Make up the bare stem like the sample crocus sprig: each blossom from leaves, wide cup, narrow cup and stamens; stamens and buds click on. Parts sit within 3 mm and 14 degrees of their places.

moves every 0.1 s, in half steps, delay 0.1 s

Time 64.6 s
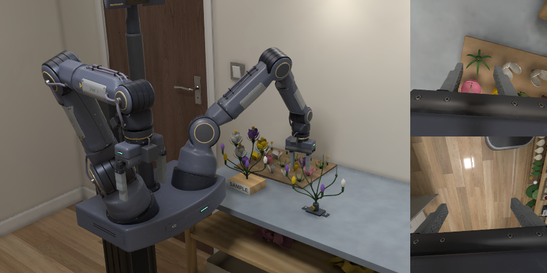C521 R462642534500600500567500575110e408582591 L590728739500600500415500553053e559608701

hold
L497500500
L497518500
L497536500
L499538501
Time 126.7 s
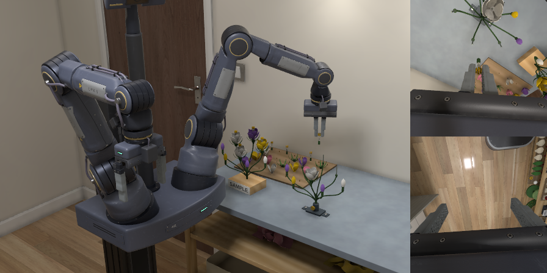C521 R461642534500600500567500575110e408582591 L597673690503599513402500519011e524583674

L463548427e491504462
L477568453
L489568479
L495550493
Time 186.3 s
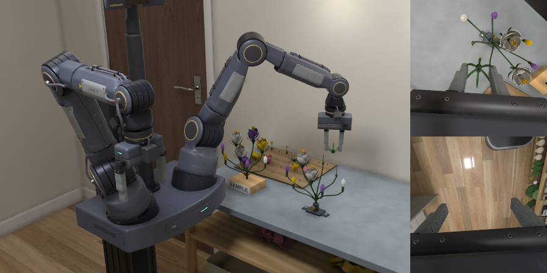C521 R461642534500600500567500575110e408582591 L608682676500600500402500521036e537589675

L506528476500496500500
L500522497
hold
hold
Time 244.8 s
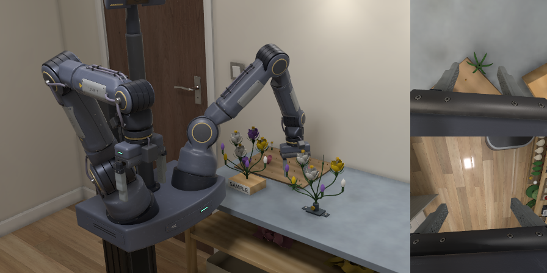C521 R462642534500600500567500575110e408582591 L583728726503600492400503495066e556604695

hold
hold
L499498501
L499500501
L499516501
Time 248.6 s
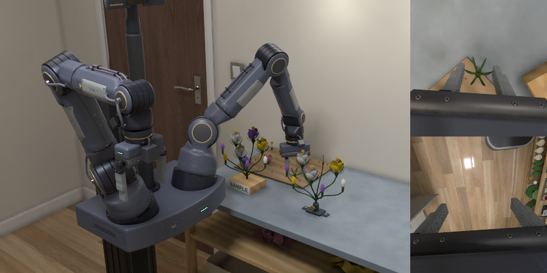C521 R462642534500600500567500575110e408582591 L583727726504600492400503495048e555603696

L497486500500500500508
L499468499493498499508
L501448493482492500500
L502436489472490499500
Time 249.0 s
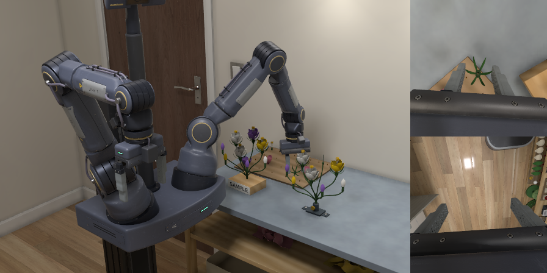C521 R462642534500600500567500575110e408582591 L583722725504599488400503493045e553601696

L505432483469490496500
L507432477469488496500
L510432474469488496500
L512434468469490496500
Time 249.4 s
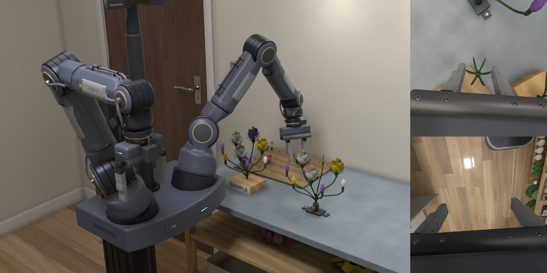C521 R462642534500600500567500575110e408582591 L585708721508594467401503484045e546596700

L515438465469490496500
L517442459468488493500
L520442456468488493500
L520444456470490492500
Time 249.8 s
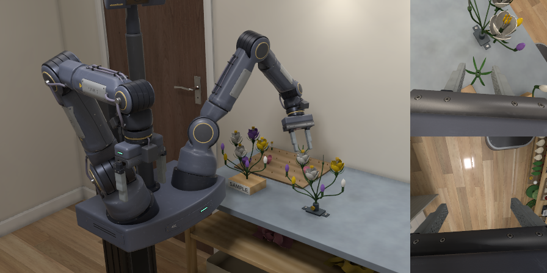C521 R462642534500600500567500575110e408582591 L589694712515583446403502475045e540593703

L523448453470490492500
L524450449474490493500
L524456449
L524462449
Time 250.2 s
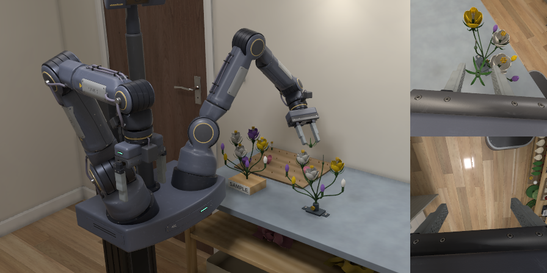C521 R462642534500600500567500575110e408582591 L594683702523570433405501468045e537591703

L522468448
L524476449
L525488447499500499500
L520502456
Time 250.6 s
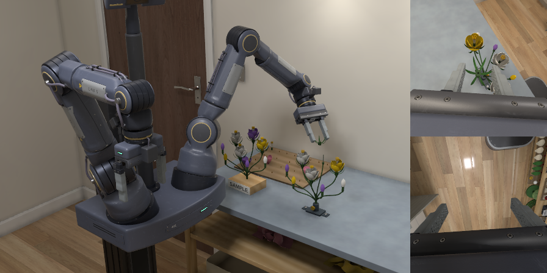C521 R462642534500600500567500575110e408582591 L600677690523570433405501468045e532587702

L509516478
L501518496
L499512501
hold
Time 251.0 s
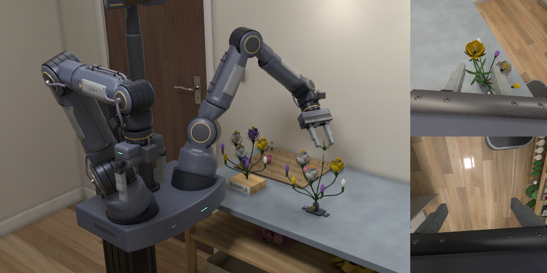C521 R462642534500600500567500575110e408582591 L602680686524570432405501468045e534588701

hold
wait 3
L497498503
hold
hold
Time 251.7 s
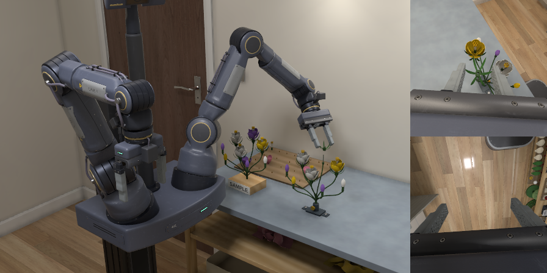C521 R462642534500600500567500575110e408582591 L602680686524570432405501468045e535589701

L497498500
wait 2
L497506500501500501500
L494514500503500503500
L494516500
L497512500
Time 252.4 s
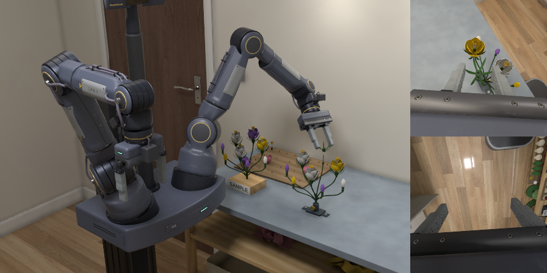C521 R462642534500600500567500575110e408582591 L602682686523571433405500468045e535589700

L499506501
hold
hold
hold
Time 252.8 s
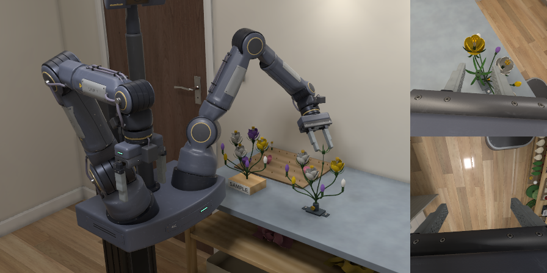C521 R462642534500600500567500575110e408582591 L602684686523571433405500468045e536589700

L497500500
L497504500
L499506501
L499508501
L497510500
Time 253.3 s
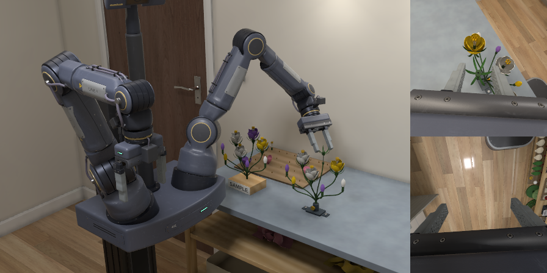C521 R462642534500600500567500575110e408582591 L602685686523571433405500468045e537590700

L497510500e509504492
L499510501
L497510500
L497510503
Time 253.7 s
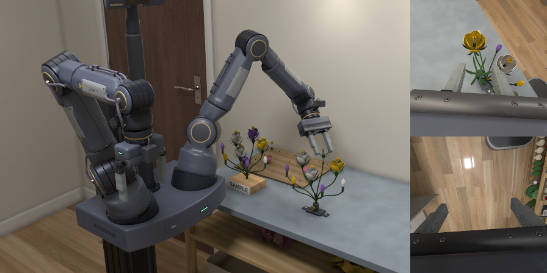C521 R462642534500600500567500575110e408582591 L602688686523571433405500468045e539591699

L499510501
L499510499
L497510500
L497508500
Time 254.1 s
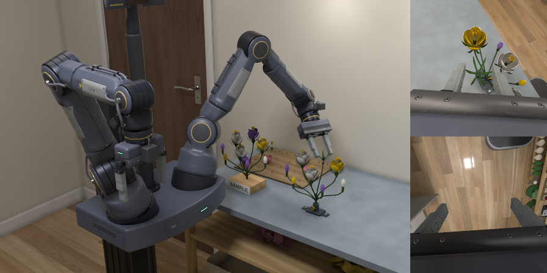C521 R462642534500600500567500575110e408582591 L602690686523571433405500468045e541592699

L497508500
L499506501
hold
hold
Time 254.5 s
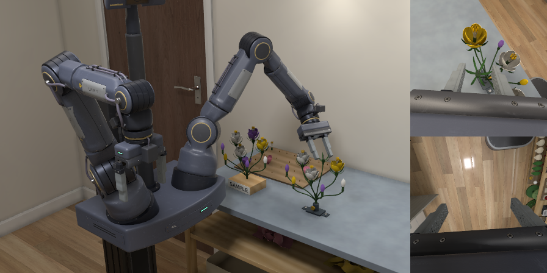C521 R462642534500600500567500575110e408582591 L602692686523571433405500468045e542593699

L497498500500500500518
hold
hold
hold
hold
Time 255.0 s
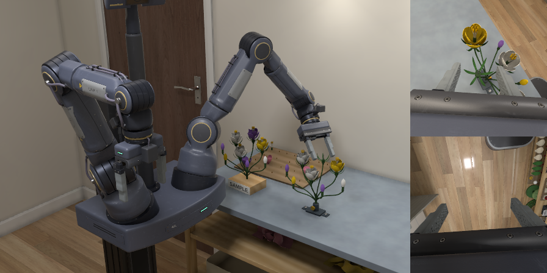C521 R462642534500600500567500575110e408582591 L602692686523571433405500468063e542593699

L499482501
L499460501
L499448526507508501500
L501450562513518503500
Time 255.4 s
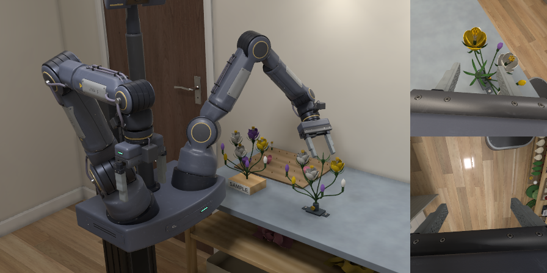C521 R462642534500600500567500575110e408582591 L602688686523571433405500468063e540591699

L490468590517524505500
L470498597517524505500
L455514596517524502500
L443524594518526500500
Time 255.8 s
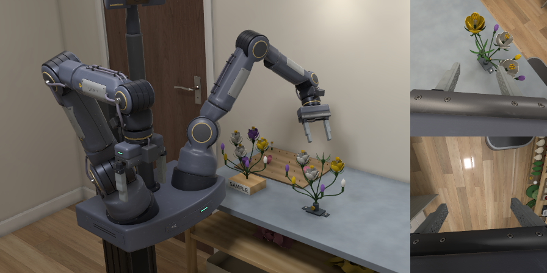C521 R462642534500600500567500575110e408582591 L600682703511579440401500483063e540592701

L437530592520526502500
L437532589520524502500
L436534585518524500500
L435538582517524499500
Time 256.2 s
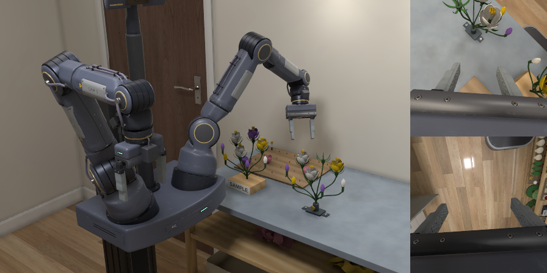C521 R462642534500600500567500575110e408582591 L587688723499587451400501502063e543594704

L434540583518526497500
L434540580520526496500
L434540580520524496500
L437540577520524496500
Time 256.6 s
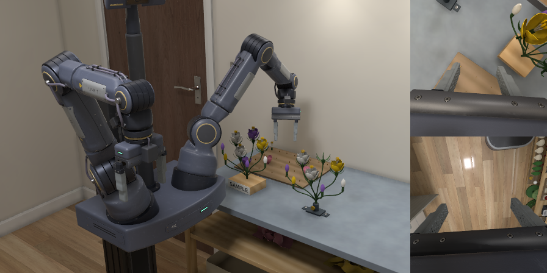C521 R462642534500600500567500575110e408582591 L573697741493593464402501521063e544597708

L437544577518524495500
L435544579518524495500
L437544577518526492500
L439546574518526492500
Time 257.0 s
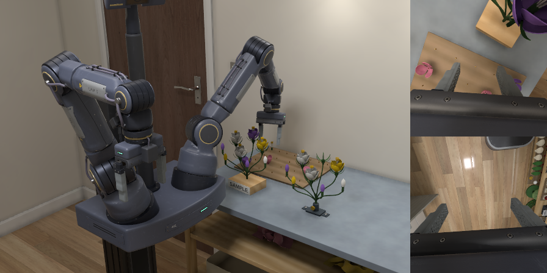C521 R462642534500600500567500575110e408582591 L559707759491597478408500539063e546600714

L441548573516524491500e507526538
L442548574516524491500
L448548571518524489500
L456548562516524488500
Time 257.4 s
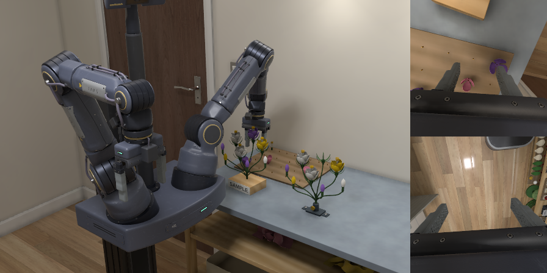C521 R462642534500600500567500575110e408582591 L546717775495599491417501556063e547606722

L470540540511518491500
L488532516
L497520503
hold
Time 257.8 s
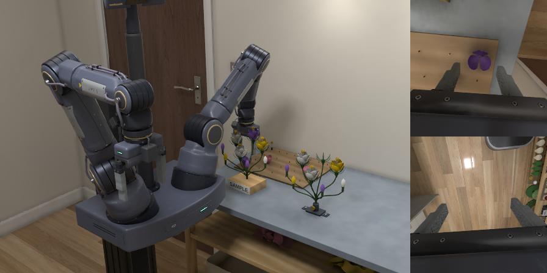C521 R461642534500600500567500575110e408582591 L539727784501600499425501566063e545611731

L499500499
hold
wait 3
L500498497
hold
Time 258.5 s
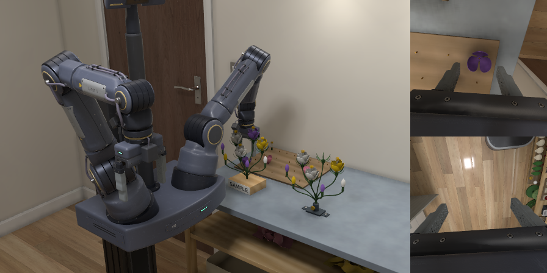C521 R462642534500600500567500575110e408582591 L539728784501600500424501566063e545612732

hold
L499518501500500500491
L497536503
L497536503
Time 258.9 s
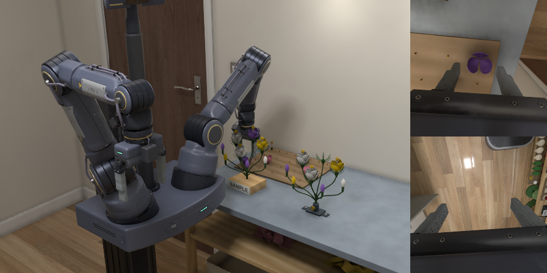C521 R461642534500600500567500575110e408582591 L540731784500600500425501566063e545613732

L499522501
L499510499
hold
hold
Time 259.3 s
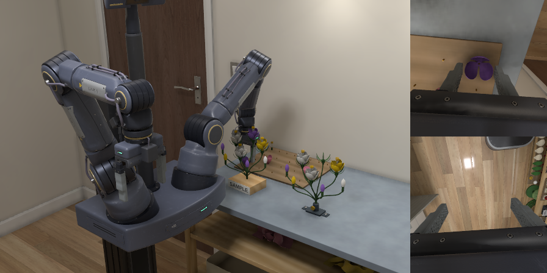C521 R462642534500600500567500575110e408582591 L539735785501600500424501566054e546617735

hold
hold
L499498499500500500497
L499500499500500500496
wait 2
L499498501500500500497
hold
